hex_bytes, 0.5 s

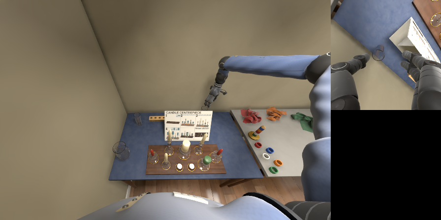R 410 691 729, -1 100 -2, -73 -2 -68, 85, tips 0 -55 177, 15 53 178, -15 53 178. Base. Camera 983, 0 74 68, 100 0 0

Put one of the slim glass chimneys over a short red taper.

5E9667BF381F7F58B3706800800800800800800800800800800800800
